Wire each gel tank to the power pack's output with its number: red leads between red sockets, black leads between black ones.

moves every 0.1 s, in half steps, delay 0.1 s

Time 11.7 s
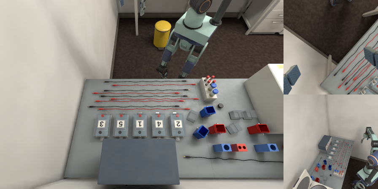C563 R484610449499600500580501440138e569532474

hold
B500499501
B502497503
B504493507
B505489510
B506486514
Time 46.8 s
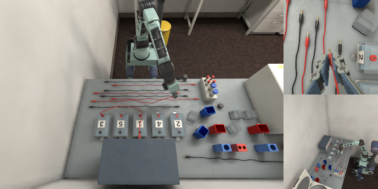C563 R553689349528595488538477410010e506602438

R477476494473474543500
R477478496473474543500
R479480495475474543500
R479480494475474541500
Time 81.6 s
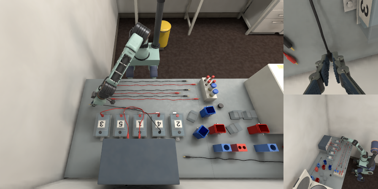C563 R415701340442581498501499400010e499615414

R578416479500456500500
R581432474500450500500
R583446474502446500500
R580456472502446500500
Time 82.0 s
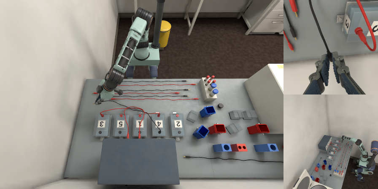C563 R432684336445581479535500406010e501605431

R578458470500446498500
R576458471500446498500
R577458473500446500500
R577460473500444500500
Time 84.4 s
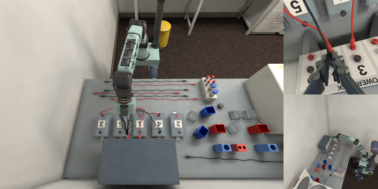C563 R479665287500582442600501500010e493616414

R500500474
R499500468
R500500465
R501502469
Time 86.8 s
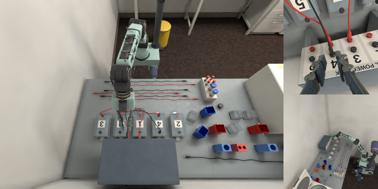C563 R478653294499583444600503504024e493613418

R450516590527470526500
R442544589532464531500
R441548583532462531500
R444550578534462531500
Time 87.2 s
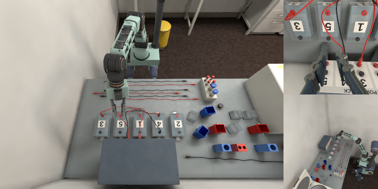C563 R466659313492592461593521530024e491609424

R444550577534464533500
R446550576534464533500
R446548576534462531500
R446548574534462531500
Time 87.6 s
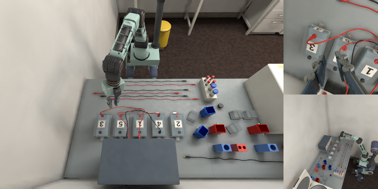C563 R454670329478595480574530560024e491606428

R445546572532464531500
R448546574532464531500
R446546576532464533503
R446546576532464531500
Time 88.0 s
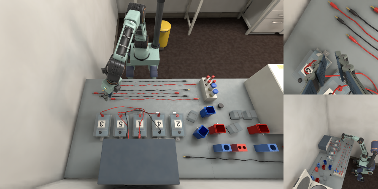C563 R442680345459591493547527584024e492603434

R444548577532464531500
R442550577532466531500
R441554573529466529500
R443558558527470526500
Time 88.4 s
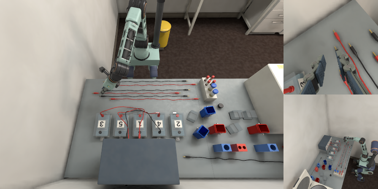C563 R430691361440580499517514598027e494601440

R449562543522474523500
R461560521517480517500
R471550507512488512500
R484528499505494505500
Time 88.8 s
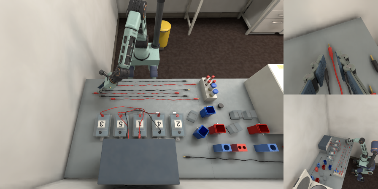C563 R421704367430571500501501600027e493603435

hold
R500500502500500500500
hold
R496504499500500500496
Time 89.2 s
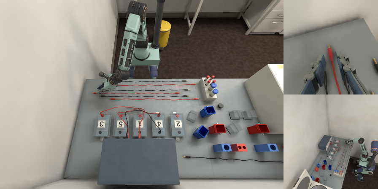C563 R420705367429570499500500600027e493603434

R471520497
R449536497
R459534499
R482522499
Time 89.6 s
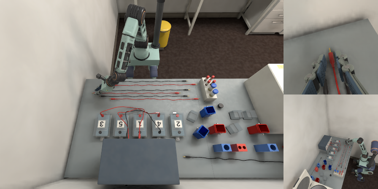C563 R412711367429571500500500600023e491606429

R496512499
R500508500
R502504500
hold
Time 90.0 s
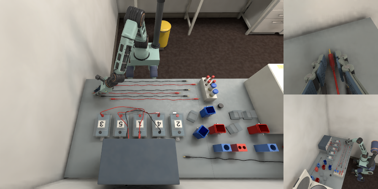C563 R412712367429570499500501600023e490607428

hold
R500504500500500500490
R500504500500500500490
R502504500500500498479
hold
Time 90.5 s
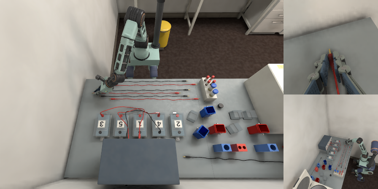C563 R412712367429570499500501600011e490607428

hold
hold
R500502500
hold
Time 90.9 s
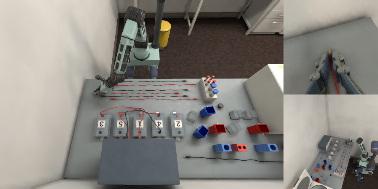C563 R412712367429570499500501600010e490607428

hold
R516478499497502494500
R534452498494506487500
R554430497488512480500
R564428493483518474500
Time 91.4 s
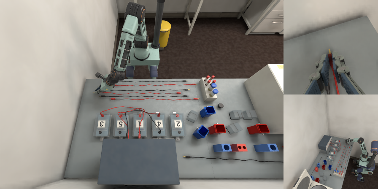C563 R418704366435576498504506600010e491603436

R575436487480522467500
R582448480475526460500
R579462476474528456500
R577472475474526456500
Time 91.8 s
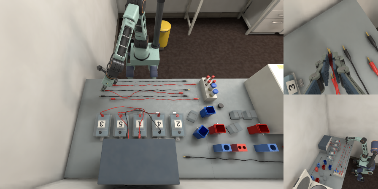C563 R435692363457590493525519595010e492599445

R575478473472528456500
R571478474472528456500
R569478474472528456500
R569478474474526456500
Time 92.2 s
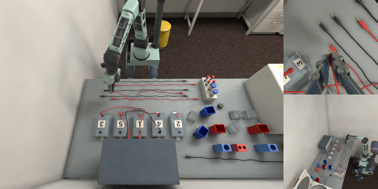C563 R450687357485597480551525582010e492598450

R571478474476528455500
R569478474480528455500
R571476474484528452500
R571478474488530451500
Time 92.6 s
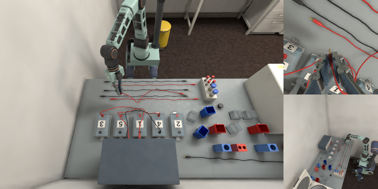C563 R465682352512593466574515566010e492597454

R574480471490532451500
R575486465490530455500
R572506447482526467500
R565528432474520480500
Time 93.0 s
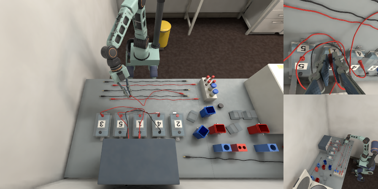C563 R481680343531582452588495547010e492597454

R549540433472512493500
R531542442478506500500
R525534447482504503500
R522522450488502502500
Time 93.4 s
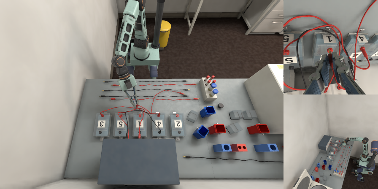C563 R490688330530572438591499542010e491598449

R521510454
R517504459
R512500476498500502500
R505500493
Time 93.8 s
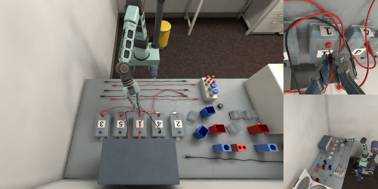C563 R493689322529571436591500542010e491600443

hold
hold
R498508498
R498514498
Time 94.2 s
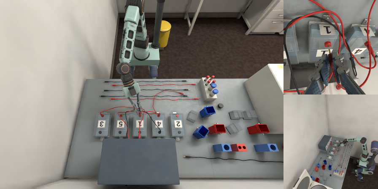C563 R493690322529571436591501542010e491600443

R498516498
R500514500
R500520500
R500528502
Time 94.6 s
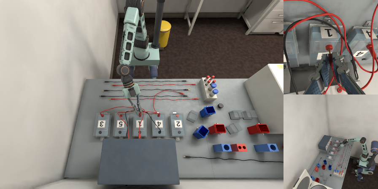C563 R493693321529571435591501542010e490601441

R498538500
R498544500
R498544500
hold
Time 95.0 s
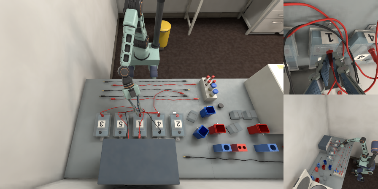C563 R493696321530568433591501542010e488601440

hold
hold
R500520500
R500506500
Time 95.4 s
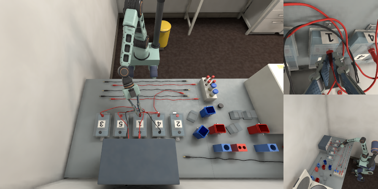C563 R493696321530569434591501542010e489601440

R498500500
R498494500
hold
hold
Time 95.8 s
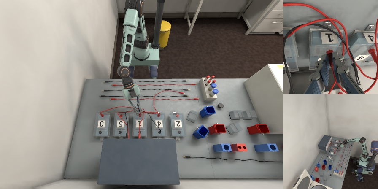C563 R493696321529571436591501542010e489601440

R498494500500500500514
hold
hold
hold
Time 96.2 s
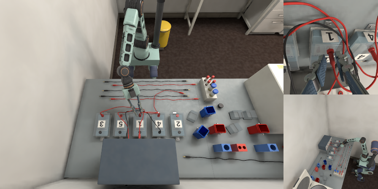C563 R493695321529571436591501542024e490601440

hold
hold
R495478517506500497500
R486454535513500496500
R480432552517498495500
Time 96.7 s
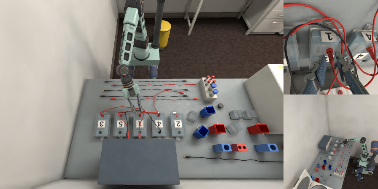C563 R492690325530573439591497542024e491600444

R488430563519496495500
R525444573521488494500
R567470574522476496500
R600500564520470499500
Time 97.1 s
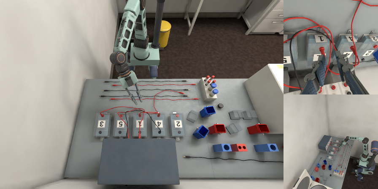C563 R497679340537580453587488549024e493597453

R615516557516466501500
R619526553514464502500
R619526553514464502503
R618526551513466502500
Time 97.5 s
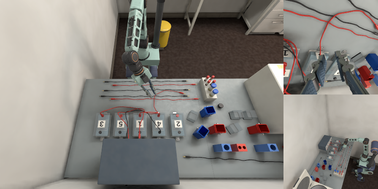C563 R522683351546585473572483567025e496597454

R616526549507466503500
R618526551501466504500
R616526551497466505500
R616528547492466503500
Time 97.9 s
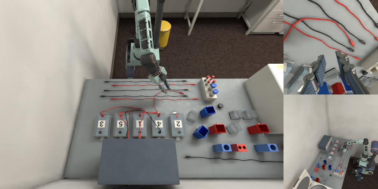C563 R547689362548587486554484583027e500597453

R609532542490468500500
R593540531487474498500
R576550517485478496500
R553552503481484493500
